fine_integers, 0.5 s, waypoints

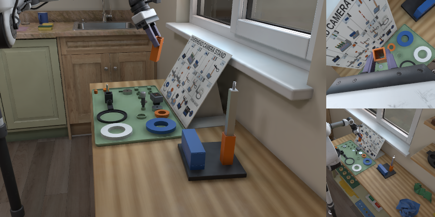R 667 350 279, 46 -18 -87, -42 -91 -4, 28. Base. Camera 630 -788 492, 5 92 -39, 100 -5 1
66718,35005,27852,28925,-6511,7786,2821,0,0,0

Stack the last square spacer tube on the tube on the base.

73573,17499,33368,25392,-12070,6543,45,-14,18,0
